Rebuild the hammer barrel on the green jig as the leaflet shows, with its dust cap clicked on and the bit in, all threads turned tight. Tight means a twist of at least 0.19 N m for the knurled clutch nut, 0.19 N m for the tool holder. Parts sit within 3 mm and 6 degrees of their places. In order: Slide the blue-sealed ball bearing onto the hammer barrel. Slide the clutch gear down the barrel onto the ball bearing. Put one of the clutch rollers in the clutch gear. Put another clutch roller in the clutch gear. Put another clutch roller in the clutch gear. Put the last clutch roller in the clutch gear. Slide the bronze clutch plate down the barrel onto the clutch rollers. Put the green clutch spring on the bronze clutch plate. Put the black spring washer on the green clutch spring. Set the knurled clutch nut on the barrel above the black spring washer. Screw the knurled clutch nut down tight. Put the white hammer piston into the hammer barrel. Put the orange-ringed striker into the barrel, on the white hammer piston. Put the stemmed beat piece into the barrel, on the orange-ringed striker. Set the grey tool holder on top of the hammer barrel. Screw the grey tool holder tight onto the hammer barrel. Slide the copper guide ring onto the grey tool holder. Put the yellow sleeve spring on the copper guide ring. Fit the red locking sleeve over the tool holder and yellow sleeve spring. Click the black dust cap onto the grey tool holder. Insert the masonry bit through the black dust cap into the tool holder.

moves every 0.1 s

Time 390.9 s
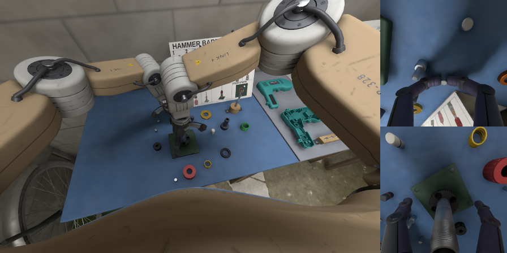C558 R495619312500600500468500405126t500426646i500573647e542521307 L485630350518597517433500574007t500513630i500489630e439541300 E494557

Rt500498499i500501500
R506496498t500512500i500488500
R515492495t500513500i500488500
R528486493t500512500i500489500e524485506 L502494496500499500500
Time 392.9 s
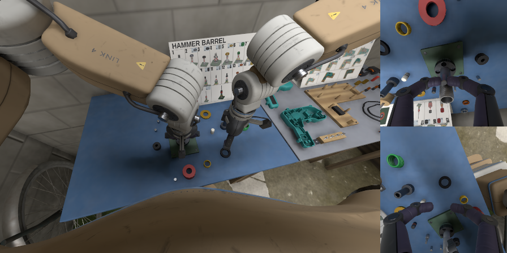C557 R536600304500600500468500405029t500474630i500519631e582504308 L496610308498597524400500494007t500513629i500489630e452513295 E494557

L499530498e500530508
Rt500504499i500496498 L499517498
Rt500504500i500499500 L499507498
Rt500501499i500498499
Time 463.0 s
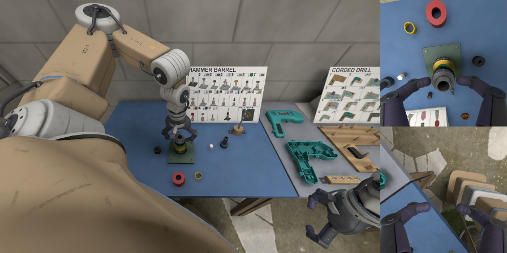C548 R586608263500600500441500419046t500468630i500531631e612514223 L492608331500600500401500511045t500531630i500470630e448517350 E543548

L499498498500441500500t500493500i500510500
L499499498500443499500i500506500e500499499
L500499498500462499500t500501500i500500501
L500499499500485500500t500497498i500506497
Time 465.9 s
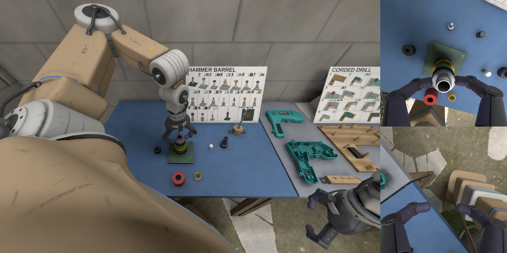C548 R586608263500600500441500419046t500468630i500531631e612514223 L492609331501600500596499527035t500526630i500475630e447517350 E543548

L498499499500560501500
L498499499500561501500
L498499499500560500500e501499499
L498499499500560500500
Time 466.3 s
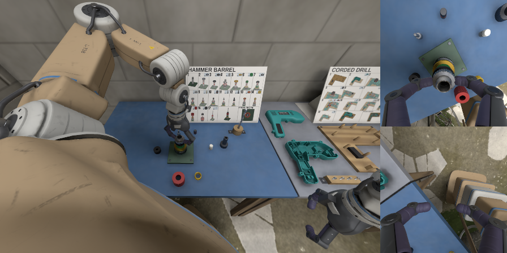C548 R586608263500600500441500419046t500468630i500531631e612514223 L492609331500600500582500443035t500526630i500475630e447517350 E543548

L498499499500560500500
L498499499500560500500
L498499499501560500500t500491497i500513495e501499500
L498499499501560500500t500497499i500505499
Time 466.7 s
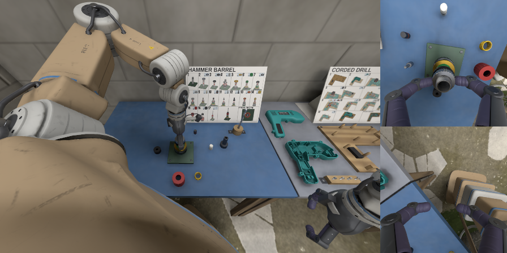C548 R586608263500600500441500419046t500468630i500531631e612514223 L492609331500600500508500400035t500526630i500475630e447517350 E543548

L498499499500555501500t500501500i500499500
L498499499500536501500t500503500i500497500
L500499498500510500500t500505500i500497499
L501499498500478499500i500498500e501497499
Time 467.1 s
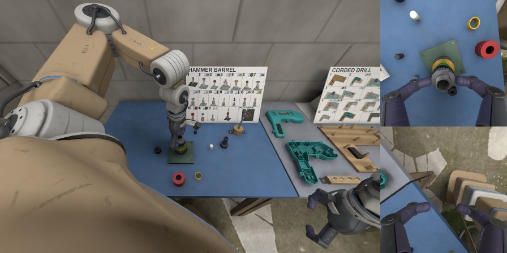C548 R586608263500600500441500419046t500468630i500531631e612514223 L491609331500600500471500404042t500530630i500472630e447517350 E543548

L501498498500453499500t500502500
L500498499500442500500i500499500
L500498499500441500500i500499500
L499498499500441500500e501501500
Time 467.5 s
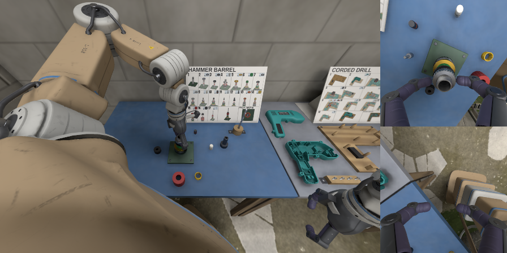C548 R586608263500600500441500419046t500468630i500531631e612514223 L491609331500600500551500414044t500531630i500471630e447517350 E543548

L500499498500441500500
L500499498500440500500i500499501
L500498498500440500500e503498499
L500498499500441500500
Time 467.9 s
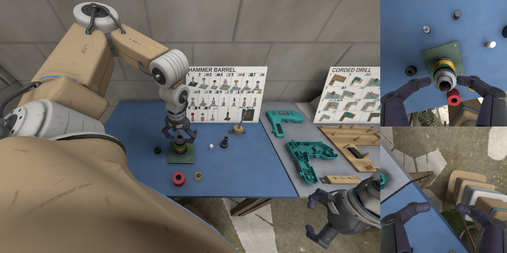C548 R586608263500600500441500419046t500468630i500531631e612514223 L491609331500600500599500485045t500531630i500470631e447517350 E543548

L500498499500440500500
L500499499500439500500
L500499498500440500500e503499500
L500499498500440500500
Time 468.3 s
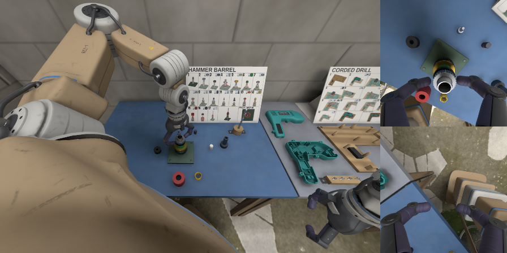C548 R586608263500600500441500419046t500468630i500531631e612514223 L491609331500600500574500567045t500531630i500469631e447517350 E543548

L500498498500439500500
L500498499500441500500
L500498499500441500500e501499500
L500499498500441500500
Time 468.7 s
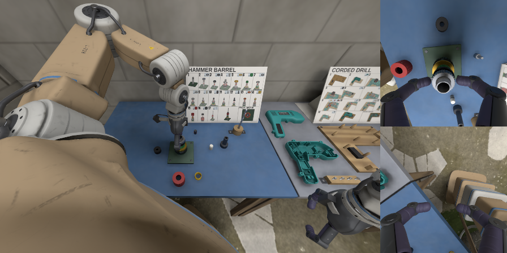C548 R586608263500600500441500419046t500468630i500531631e612514223 L491609331500600500496500600045t500531630i500469631e447517350 E543548

L500499498500440500500
L500499499500439500500
L499498499500439500500e500498500
L500498498500441500500
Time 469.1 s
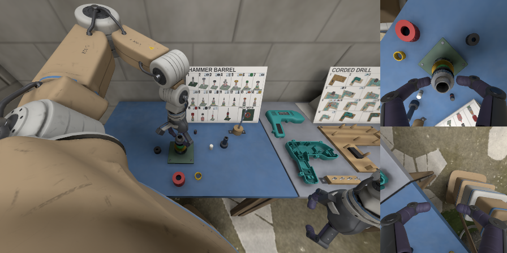C548 R586608263500600500441500419046t500468630i500531631e612514223 L491609331500600500420500561045t500531630i500469631e447517350 E543548

L500498498500440500500
L500499499500439500500
L500499499500440500500t500493501i500505500e500501501
L500499498500440499500
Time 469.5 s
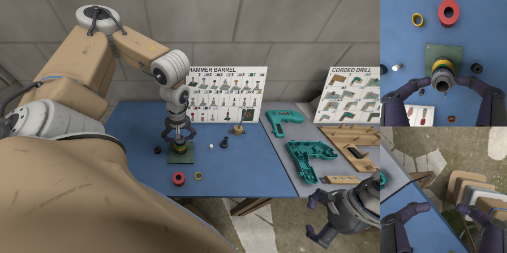C548 R586608263500600500441500419046t500468630i500531631e612514223 L491609331500600500401500488043t500530630i500470631e447518350 E543548

L500498498500444499500t500494500i500505500
L499498499500465500500t500502499i500501499e500500500
Lt500498498i500508497
L500499499500498500500t500493496i500515493
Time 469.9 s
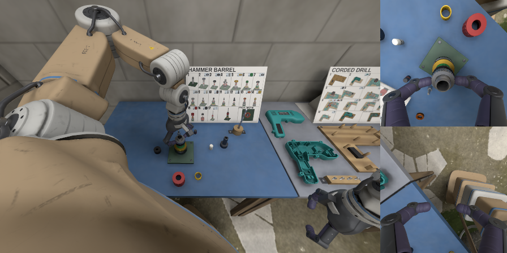C548 R586608263500600500441500419046t500468630i500531631e612514223 L491609331500600500421500439037t500526630i500473631e447518350 E543548

L500499498500500500500t500489495i500520491
L499498498
L499498498500504500500t500489496
L499498498500524500500
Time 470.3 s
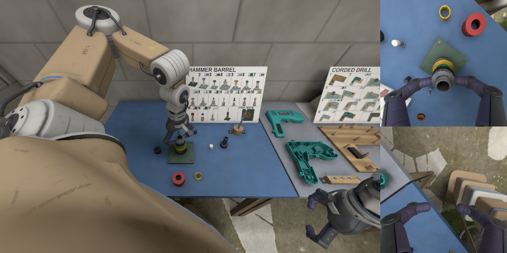C548 R586608263500600500441500419046t500468630i500531631e612514223 L491609331500600499417499444035t500525629i500474630e447518350 E543548

L499499498501547500500e501498500
L499499498501558500500i500519492
L499499498500561500500
L499499498500560500500
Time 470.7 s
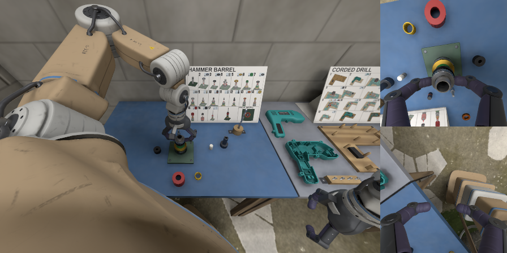C548 R586608263500600500441500419046t500468630i500531631e612513222 L491609331500600500403500523035t500525629i500474630e447517350 E543548

L499499498500560500500e501498500
L499499498500561500500
L499499498500561500500
L498499498500560500500
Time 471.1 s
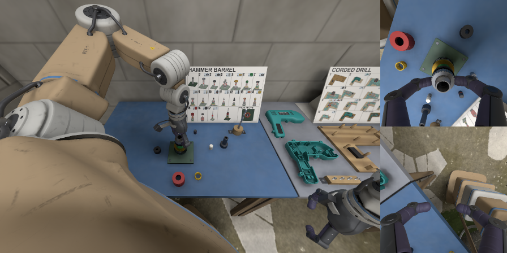C548 R586608263500600500441500419046t500468630i500531631e612514223 L492609331500600500446500584035t500525629i500474630e447517350 E543548

L498499498500560500500e502498499
L498499498500560500500
L498499498500561500500
L498499498500561500500
